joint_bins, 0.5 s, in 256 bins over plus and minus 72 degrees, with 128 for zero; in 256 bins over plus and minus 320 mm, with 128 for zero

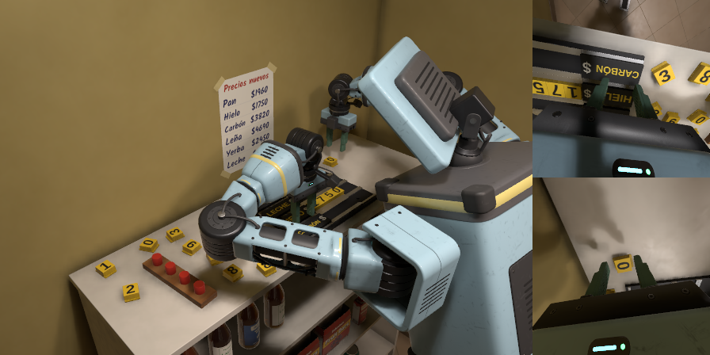R joints 137 14 -125 56 -54 81 110, 635 -169 62, 1 1 -100, -98 -20 -1, 44. L joints 116 45 -76 122 -78 102 -97, 394 179 63, -1 -1 -100, -8 100 -1, 44. Torso joints 442. Base. Camera -335 820 766, 70 -50 -52, -59 -81 -1

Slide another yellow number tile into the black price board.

128 128 128 128 128 128 128 101 121 155 135 142 128 129 47 101 128 128 128 128
